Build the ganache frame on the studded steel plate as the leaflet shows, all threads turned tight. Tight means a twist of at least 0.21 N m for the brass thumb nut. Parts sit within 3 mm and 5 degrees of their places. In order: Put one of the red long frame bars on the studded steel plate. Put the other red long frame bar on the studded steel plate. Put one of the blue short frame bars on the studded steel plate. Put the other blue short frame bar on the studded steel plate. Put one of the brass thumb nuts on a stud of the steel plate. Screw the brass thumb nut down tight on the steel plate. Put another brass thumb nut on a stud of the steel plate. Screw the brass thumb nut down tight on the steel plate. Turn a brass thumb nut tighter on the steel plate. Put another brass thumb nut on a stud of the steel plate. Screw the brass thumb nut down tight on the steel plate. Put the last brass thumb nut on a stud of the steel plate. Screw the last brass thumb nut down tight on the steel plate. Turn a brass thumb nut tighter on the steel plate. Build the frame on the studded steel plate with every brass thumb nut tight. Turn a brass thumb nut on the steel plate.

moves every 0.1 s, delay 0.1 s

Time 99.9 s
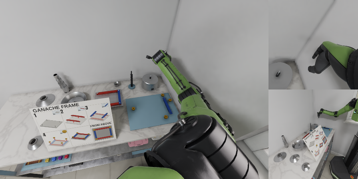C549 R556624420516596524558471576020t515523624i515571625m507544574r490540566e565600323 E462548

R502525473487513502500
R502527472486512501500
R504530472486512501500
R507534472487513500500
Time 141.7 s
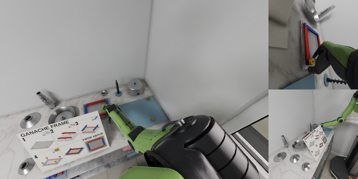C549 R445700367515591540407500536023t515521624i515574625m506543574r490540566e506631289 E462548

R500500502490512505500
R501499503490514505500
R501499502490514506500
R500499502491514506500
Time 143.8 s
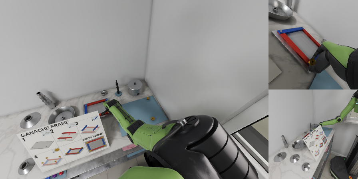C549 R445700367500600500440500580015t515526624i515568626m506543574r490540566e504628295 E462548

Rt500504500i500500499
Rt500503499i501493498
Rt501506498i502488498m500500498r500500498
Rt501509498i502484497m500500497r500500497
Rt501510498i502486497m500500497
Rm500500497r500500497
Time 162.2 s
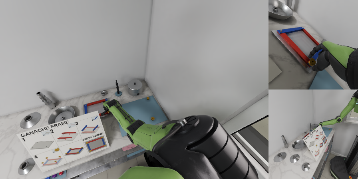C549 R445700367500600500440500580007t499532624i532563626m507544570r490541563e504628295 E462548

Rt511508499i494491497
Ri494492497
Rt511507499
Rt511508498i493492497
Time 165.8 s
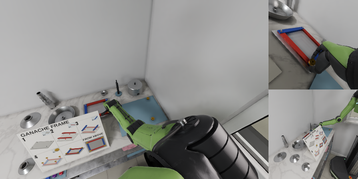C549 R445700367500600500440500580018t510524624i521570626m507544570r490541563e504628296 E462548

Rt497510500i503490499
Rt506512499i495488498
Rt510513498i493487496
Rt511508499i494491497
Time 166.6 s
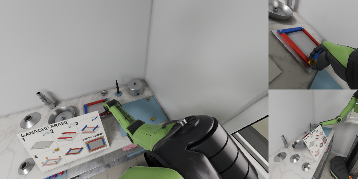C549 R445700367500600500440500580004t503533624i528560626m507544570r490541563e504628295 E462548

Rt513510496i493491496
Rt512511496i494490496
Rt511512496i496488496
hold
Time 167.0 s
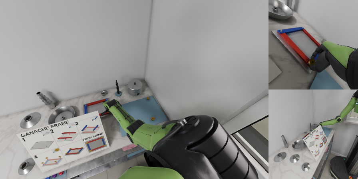C549 R445700367500600500440500580011t511529624i519565626m507544570r490541563e504628295 E462548

Rt503499500i497501500
Rt502496500i498504500
Rt501495500i499505500
Rt496496500i504503500
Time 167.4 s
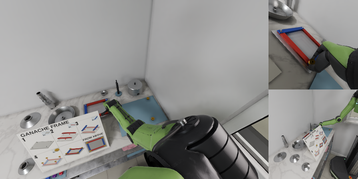C549 R445700367500600500440500580014t516527624i515567626m507544570r490541563e504628295 E462548

Rt488500500i511499500
Rt483505500i515495500
Rt485508500i514492500
Rt493510499i506491499
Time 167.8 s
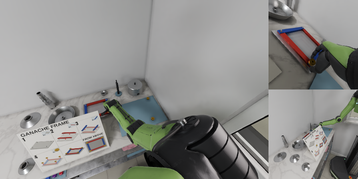C549 R445700367500600500440500580016t506525624i525568626m507544570r490541563e504628295 E462548

R500500500t503512499i498489498
Rt509513499i493487497
Rt511508500
Rt511507499i495492497
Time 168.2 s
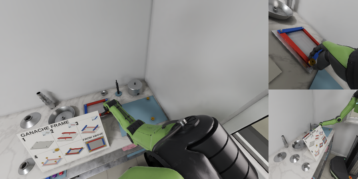C549 R445700367500600500440500580002t500535624i530559625m507544570r490541563e504628296 E462548

Rt511507499i494492497
Rt511507498i493492497
Rt512508497i493492496
Rt513509496i493491496
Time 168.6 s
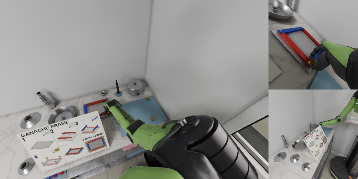C549 R445700367500600500440500580005t504532624i527561626m507544570r490541563e504628296 E462548

Rt513511496i494490496
Rt512512496i494489496
hold
Rt504500500i496501500
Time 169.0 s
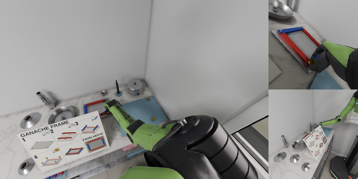C549 R445701367500600500440500580011t512529624i519565626m507544570r490541563e504627295 E462548

Rt502497500i498503500
Rt502495500i499505500
Rt499496500i502503500
Rt491498500i508501500
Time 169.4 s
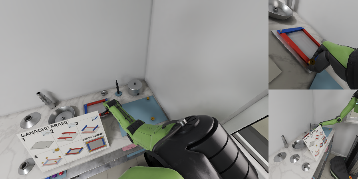C549 R445700367500600500440500580015t517526624i515569626m507544570r490541563e504628296 E462548

Rt485503500i514496500
Rt483507500i515493500
Rt490509500i510492500
Rt499511500i501490499
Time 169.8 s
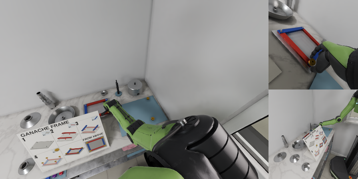C549 R445700367500600500440500580014t503526624i528567626m507544570r490541563e504628296 E462548

Rt507513498i494488497
Rt510513498i493487496
Rt511507499i495492497
Ri495492497
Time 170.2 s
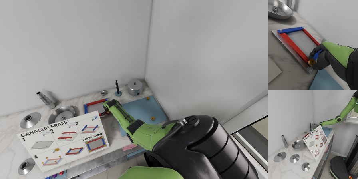C549 R445701367500600500440500580002t501535624i529559625m507544570r490541563e504628296 E462548

Rt512507499i494492497
Rt512508498i493492497
Rt512509497i492492497
Rt513510496i493491496
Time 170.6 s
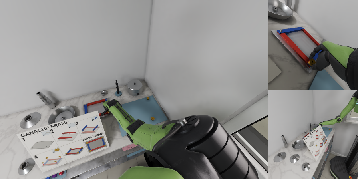C549 R445700367500600500440500580006t505532624i526562626m507544570r490541563e504628296 E462548

Rt512511496i493489496
Rt511512496
hold
Rt503498500i498502500
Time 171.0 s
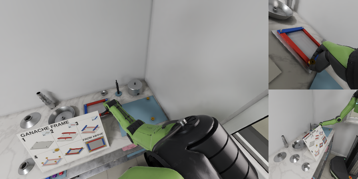C549 R445701367500600500440500580011t514529624i516565626m507544570r490541563e504627295 E462548

Rt502495499i499505500
Rt500495500
Rt494497500i505503500
Rt486501500i512498500
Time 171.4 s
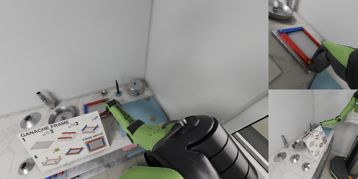C549 R445700367500600500440500580017t517525624i514569626m507544570r490541563e504628296 E462548

Rt482506500i516494500
Rt487509500i513492500
Rt496510500i505491499
R500500500t505512499i497489498
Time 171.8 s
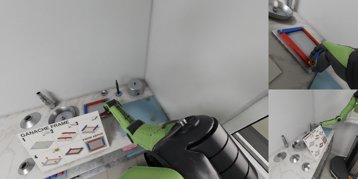C549 R445700367500600500440500580011t500528624i530565626m507544570r490541563e504628295 E462548

Rt510513498i493487496
Rt511508499i494491497
hold
Rt511507499i494492497
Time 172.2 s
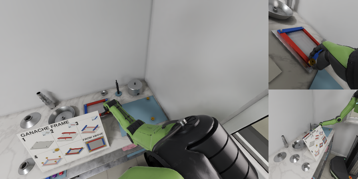C549 R445701367500600500440500580002t501535624i529559625m507544570r490541563e504628296 E462548

Rt511508498i493492497
Rt512508497i492492496
Rt513510496i493491496
Rt512511496i493490496
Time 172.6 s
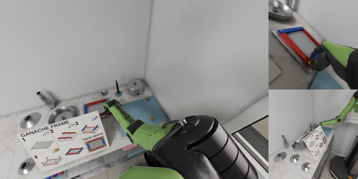C549 R445700367500600500440500580008t506531624i524563626m507544570r490541563e504627296 E462548

Rt511512496
Rt509513496i497488497
Rt504499500i498501500
Rt502496500i498504500
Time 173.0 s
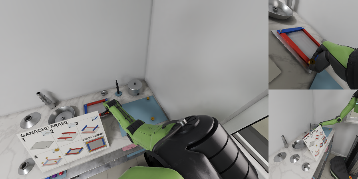C549 R445701367500600500440500580011t515529624i516566626m507544570r490541563e504627295 E462548

Rt501495500i499504500
Rt497496500i502503500
Rt489499500i509500500
Rt484504500i515496500
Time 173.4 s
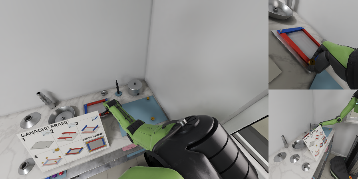C549 R445701367500600500440500580018t517524624i515570626m507544570r490541563e504628296 E462548

Rt483508500i515493500
Rt491509500i508492500
Rt501511499i500490498
Rt509513499i494487497
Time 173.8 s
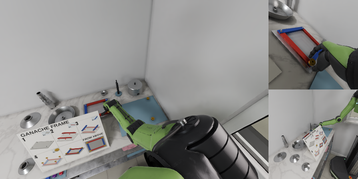C549 R445701367500600500440500580009t498530624i532564626m507544570r490541563e504627296 E462548

Rt510512498i493487496
R500500500t511507500i495492498
Rt511507499i494492497
Rt512507498i494492497
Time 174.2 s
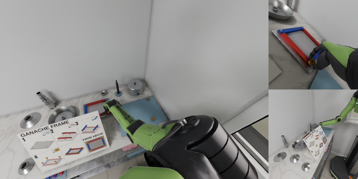C549 R445701367500600500440500580002t501535624i529559626m507544570r490541563e504628296 E462548

Rt513508497i493492496
Rt513509497i493491496
Rt513510496i493490496
Rt512511496i494489496
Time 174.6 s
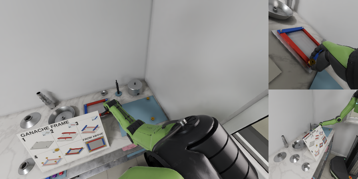C549 R445701367500600500440500580008t507530624i524563626m507544570r490541563e504627296 E462548

Ri495488497
Rt508513496
Rt503498500i498502500
Rt502495500i500505500
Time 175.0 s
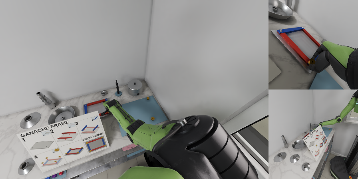C549 R445701367500600500440500580011t516529624i515566626m507544570r490541563e504627295 E462548

Rt499495500
Rt492497500i506502500
Rt485502500i513497500
Rt483507500i516493500
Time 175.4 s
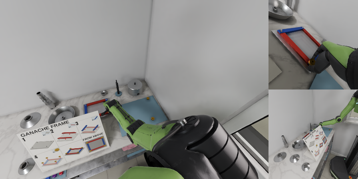C549 R445701367500600500440500580018t515524624i516570626m507544570r490541563e504628296 E462548

Rt488509500i512492500
Rt497510500i503491499
Rt506512499i496488497
Rt510513498i492487496
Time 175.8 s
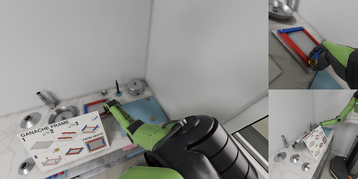C549 R445701367500600500440500580006t499532624i532562626m507544570r490541563e504628296 E462548

Rt511507499i494491497
Ri494492497
Rt511507499i494492497
Rt512508498i494492497
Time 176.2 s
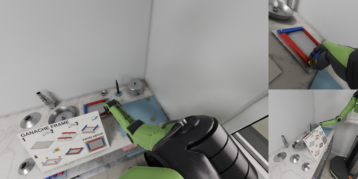C549 R445701367500600500440500580003t502534624i528560626m507544570r490541563e504628296 E462548

Rt512509497i493491496
Rt513510496i493491496
Rt512511496i493489496
Rt511512496i495488496
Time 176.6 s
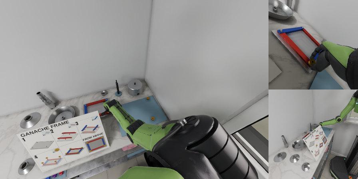C549 R445701367500600500440500580009t508530624i522564626m507544570r490541563e504627296 E462548

Rt509513496
Rt504499500i498501500
Rt502496500i499504500
Rt500495500i499505500
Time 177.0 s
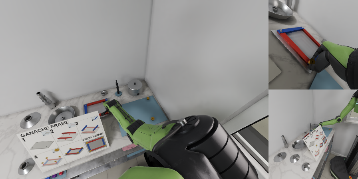C549 R445701367500600500440500580012t517528624i515566626m507544570r490541563e504627295 E462548

Rt495496500i504503500
Rt488500500i511499500
Rt483505500i516494500
Rt485508500i514492500
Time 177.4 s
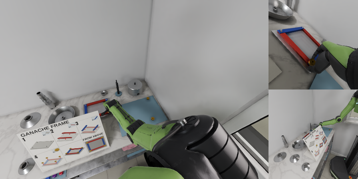C549 R445701367500600500440500580018t512524624i519570626m507544570r490541563e504628296 E462548

Rt493509499i506492499
R500500500t503512499i498490498
Rt509513499i493487497
Rt511508500i494490498
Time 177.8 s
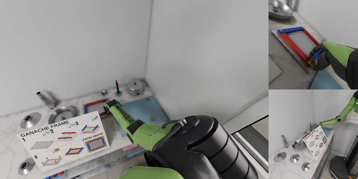C549 R445701367500600500440500580004t499534624i531560625m507544570r490541563e504628296 E462548

Rt511507499
Ri494492497
Rt511508498i493492496
Rt512508497i493492496
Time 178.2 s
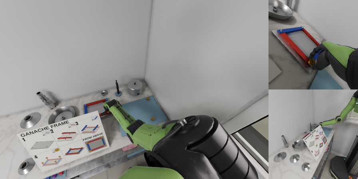C549 R445701368500600500440500580004t503533624i528560626m507544570r490541563e504628296 E462548

Rt513509497i493491496
Rt513510496i494490496
Rt512512496i494489496
hold
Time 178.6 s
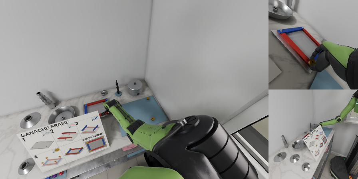C549 R445701367500600500440500580010t510529624i521565626m507544570r490541563e504627296 E462548

Rt504499500i496501500
Rt502497500i498503500
Rt502495500i499505500
Rt498496500i501503500
